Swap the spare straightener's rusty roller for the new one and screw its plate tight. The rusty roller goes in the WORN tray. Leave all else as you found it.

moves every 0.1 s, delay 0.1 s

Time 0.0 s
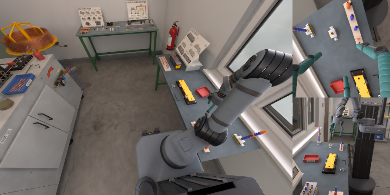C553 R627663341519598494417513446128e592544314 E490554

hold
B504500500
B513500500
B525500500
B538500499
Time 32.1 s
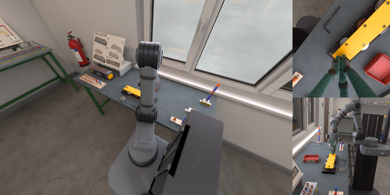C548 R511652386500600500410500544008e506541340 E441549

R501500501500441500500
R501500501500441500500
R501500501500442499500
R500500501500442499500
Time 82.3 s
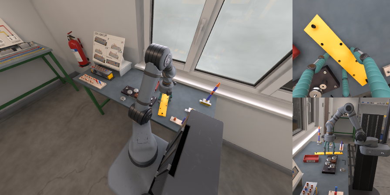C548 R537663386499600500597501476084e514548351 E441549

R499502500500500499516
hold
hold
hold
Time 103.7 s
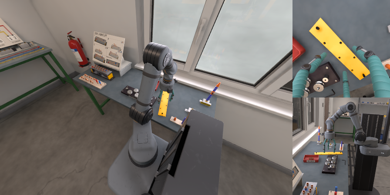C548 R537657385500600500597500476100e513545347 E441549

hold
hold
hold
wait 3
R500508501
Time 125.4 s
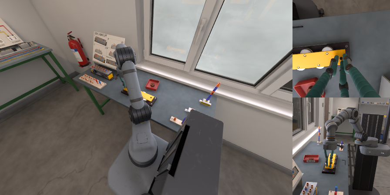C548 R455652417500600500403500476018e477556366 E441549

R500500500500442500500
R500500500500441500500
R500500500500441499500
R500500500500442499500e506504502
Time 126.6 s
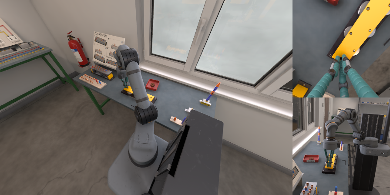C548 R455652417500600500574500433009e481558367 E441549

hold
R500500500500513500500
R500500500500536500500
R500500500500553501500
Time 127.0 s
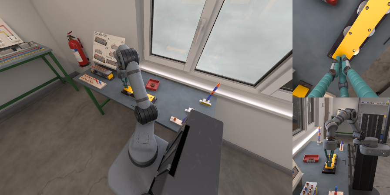C548 R455652417500600500569500428007e480558367 E441549

R500500500500558501500
R500500500500558501500
R500500500499558501500
R500500500499559501500
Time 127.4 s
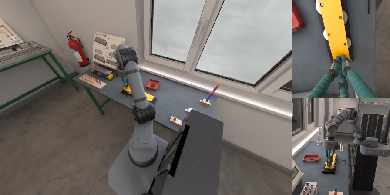C548 R455652417500600500494500400007e479557367 E441549

R500500500500559501500
R500500500500558500500e499499499
R500500500500558501500
R500500500500558501500
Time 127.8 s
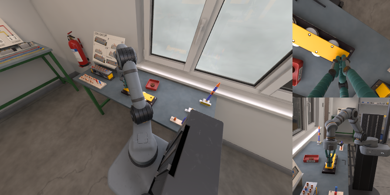C548 R455652417501600500420500440007e478557367 E441549

R500500500500559501500
R500500500500558500500
R500500500500558500500
R500500500500558501500
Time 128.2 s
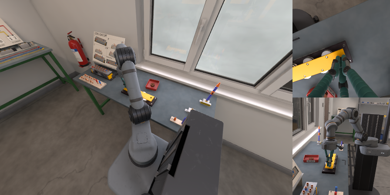C548 R455652417500600500403500523007e476556366 E441549

R500500500500559501500
R500500500500559500500
R500500500500558500500
R500500500500558500500e498500500
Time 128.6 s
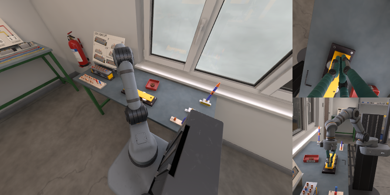C548 R455652417500600500455500590007e474556365 E441549

R500500500500558500500
R500500500500558501500
R500500500500559501500
R500500500500558500500
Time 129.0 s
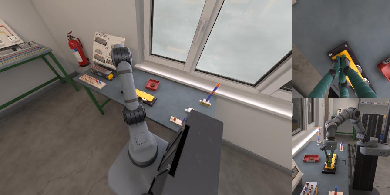C548 R455652417500600500540500592007e472556365 E441549

R500500500500558500500
R500500500500545500500
R500500500500522500500
R500500500500506500500
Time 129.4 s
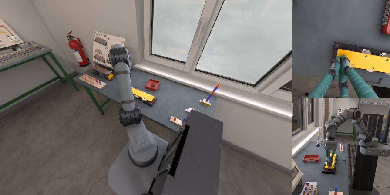C548 R455652417500600500593500536007e470556364 E441549

hold
hold
R500500500500500500511
hold
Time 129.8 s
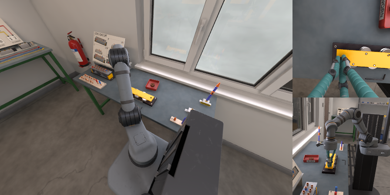C548 R455652417500600500595500530007e470556364 E441549

hold
hold
hold
hold
R500500500500487500500
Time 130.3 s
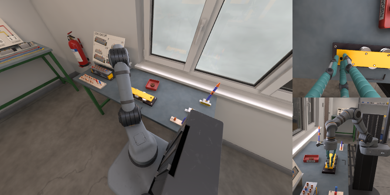C548 R455652417500600500595500530018e470556364 E441549

R500500500500464500500
R500500501500447500500
R500500501500442500500
R500500500500441499500
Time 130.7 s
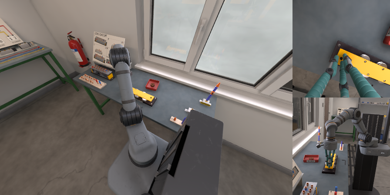C548 R455652417500600500572500569018e471556365 E441549

R500500499500442499500
R500500500500442500500
R500500501500442500500
R500500500500441500500e509501502
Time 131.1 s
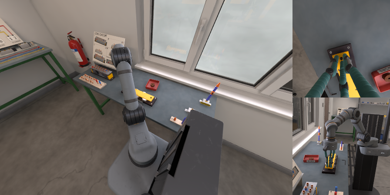C548 R455652417501600500493500600018e473556365 E441549

R500500500500441500500
R501500500500442500500
R500500500500442500500
R499500500500442500500
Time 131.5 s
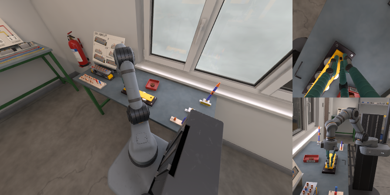C548 R455652417500600500419500558018e475556366 E441549

R500500500500442499500
R500500500500442499500
R500500500500442500500
R500500500500442500500
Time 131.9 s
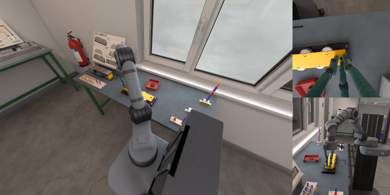C548 R455652417501600500403501476018e477556366 E441549

R500500500500441499500
R500500500500441499500
R500500500500442499500
R500500500500442500500
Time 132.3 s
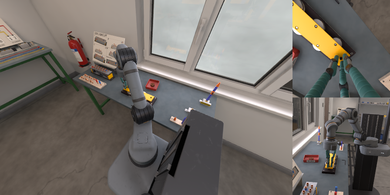C548 R455652417500600500457501410018e479557367 E441549

R500500500500442500500
R500500500500442499500
R500500500500442499500
R500500500500454499482
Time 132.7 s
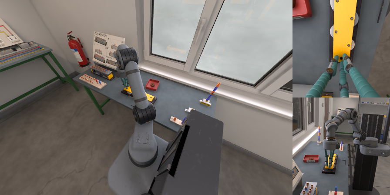C548 R455652417500600500541500409018e480558367 E441549

R500500500500477500500
hold
hold
hold
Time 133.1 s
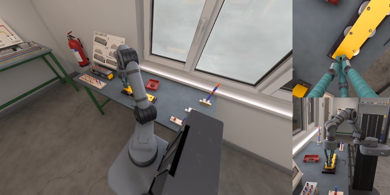C548 R455652417500600500575500433009e480558367 E441549

hold
hold
hold
R500500500500513500500
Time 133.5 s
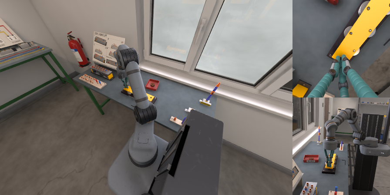C548 R455652417500600500574500433007e480558367 E441549

R500500500500536500500e501501500
R500500500500553500500
R500500500500558501500
R500500500500558501500
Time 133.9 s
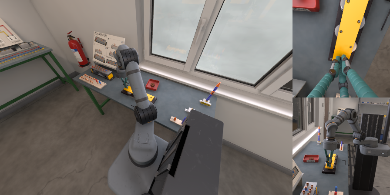C548 R455652417501600500537500407007e480558367 E441549

R500500500500558501500
R500500500500559501500
R500500500500558501500
R500500500500558501500
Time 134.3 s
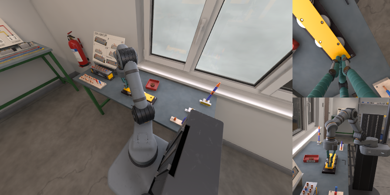C548 R455652417501600500452500412007e479557367 E441549

R500500500500559501500
R500500500500559501500
R500500500500558501500e499500500
R500500500500558501500
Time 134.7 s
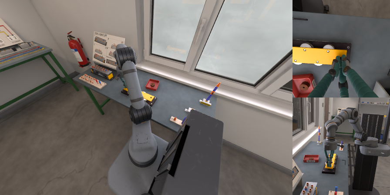C548 R455652417500600500402500480007e477556366 E441549

R500500500500558501500
R500500500500558501500
R500500500500558500500
R500500500500559500500
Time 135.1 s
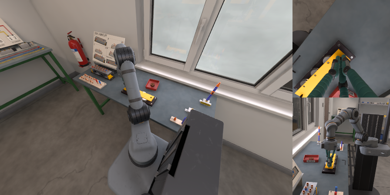C548 R455652417500600500421500562007e476556366 E441549

R500500500500559501500
R500500500500558501500
R500500500500558500500
R500500500500558500500e497500500
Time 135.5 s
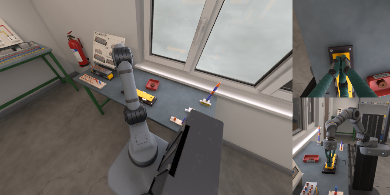C548 R455652417500600500497500600007e473556365 E441549

R500500500500558500500
R500500501500558501500
R500500500500558501500
R500500500500545500500
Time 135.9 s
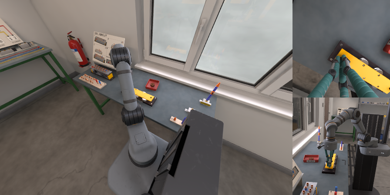C548 R455652417500600500575500566007e471556365 E441549

R500500500500522500500
R500500500500506500500
hold
hold
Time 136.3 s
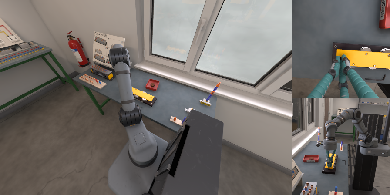C548 R455652417500600500595500531007e470556364 E441549

R500500500500500500512
hold
hold
hold
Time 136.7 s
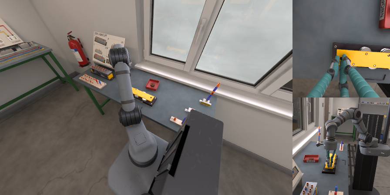C548 R455652417500600500595500530016e470556364 E441549

hold
hold
R500500500500487500500
R500500500500465499500
R500500501500450499500
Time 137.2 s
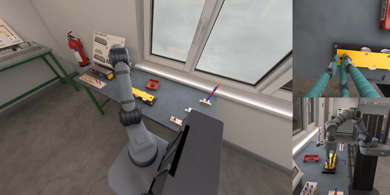C548 R455652417500600500593500537019e470556364 E441549

R500500500500445500500
R500500500500444500500
R500500500500444500500
R500500500500444499500
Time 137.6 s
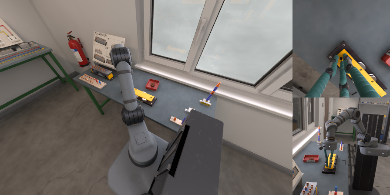C548 R455652417500600500539500592019e472556365 E441549

R500500500500444499500
R500500500500444500500
R500500500500444500500
R500500500500444500500
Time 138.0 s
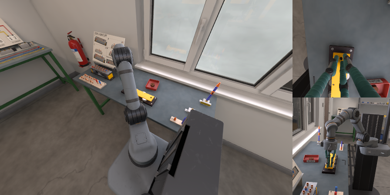C548 R455652417501600500458500591019e474556366 E441549

R500500500500444500500e508502503
R500500501500444500500
R501500500500444500500
R500500499500444499500
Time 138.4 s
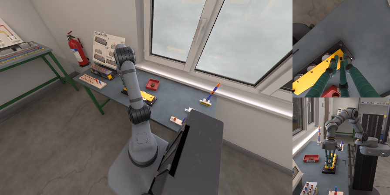C548 R455652417500600500404500529019e476556366 E441549

R499500500500444499500
R500500500500444499500
R500500500499444500500
R500499500500444500500
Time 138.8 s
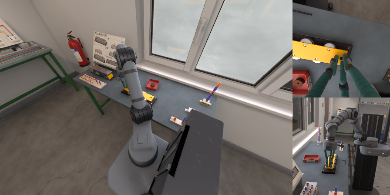C548 R455652417501600500415501448019e478557366 E441549

R500500500500444500500
R500500500500457499481
R500500500500479499500
hold
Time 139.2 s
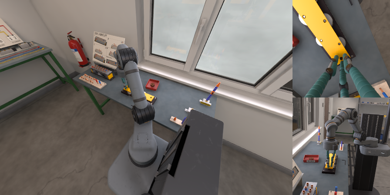C548 R455652417500600500474500403018e479557367 E441549

hold
hold
hold
hold
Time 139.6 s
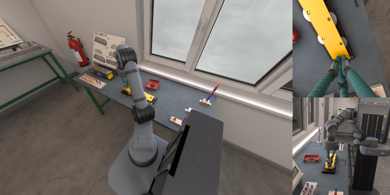C548 R455652417501600500479500402007e479557367 E441549

hold
R500500500500512501500
R500500500500534501500
R500500500500550501500
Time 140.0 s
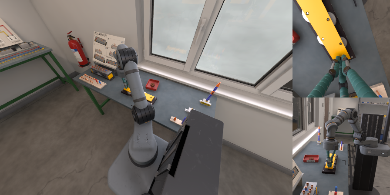C548 R455652417500600500472500404007e479557367 E441549

R500500500500555500500
R500500500499556501500e499500501
R500500500500556501500
R500500500500556501500
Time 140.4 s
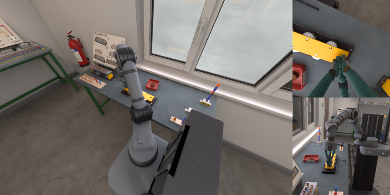C548 R456652417500600500413500452007e478557367 E441549

R500500500500556501500
R500500500500555501500
R500500500500555500500
R500500500500556500500
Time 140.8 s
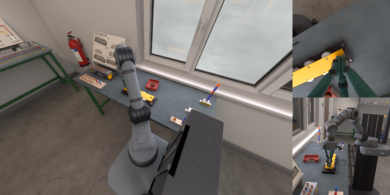C548 R455652417500600500405500532007e476556366 E441549

R500500500500556500500e498500500
R500500500500556501500
R500500500500556501500
R500500500500555500500
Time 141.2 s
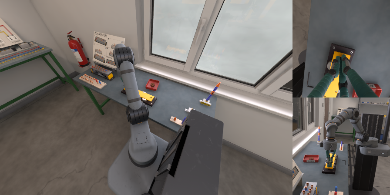C548 R455652417500600500460500592007e474556366 E441549

R500500500500555500500
R500500500500555500500
R500500500500556501500
R500500500500543500500
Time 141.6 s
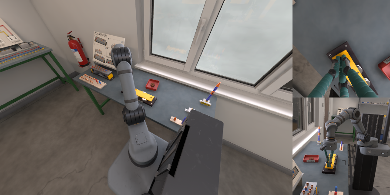C548 R455652417500600500541500591007e472556365 E441549

R500500500500521500500
hold
hold
R500500500500500500511
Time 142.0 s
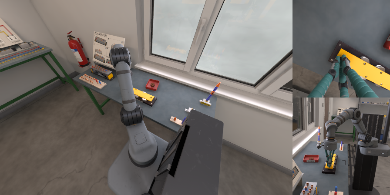C548 R455652417500600500573500568007e471556364 E441549

hold
hold
hold
R501499500500498500506
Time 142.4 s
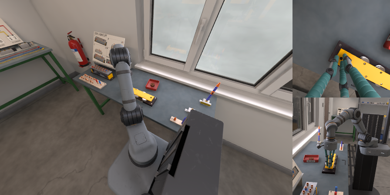C548 R455652417500600500573500568018e471556364 E441549

R505492497500490500500
R511485494500479500500
R518486490500465500500
R523493487500455499500
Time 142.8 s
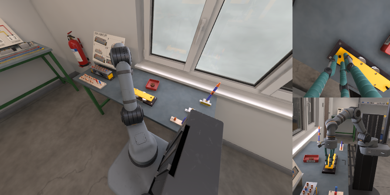C548 R458649416500600500561500579024e473554362 E441549

R526497485500450499500e523489489
R526497485499449499500
R526496485499450499500
R525496485499450500500
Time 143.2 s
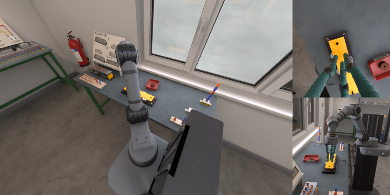C548 R468646410500600501495499600024e482549357 E441549

R525497485499449500500
R526497486499449499500
R526497486499449499500
R525497485499450499500
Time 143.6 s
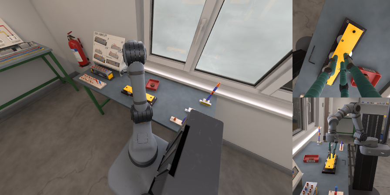C548 R479645404500600501427500569024e491545352 E441549

R526497485500450500500
R526496485500449500500
R526496485499449499500
R525497485499449499500
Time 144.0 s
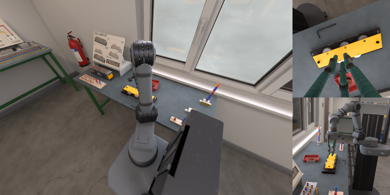C548 R491643398500600501400500500024e500543345 E441549

R525497486499450499500
R526497485499450499500e523497487
R526497485499449499500
R526499486500450499500
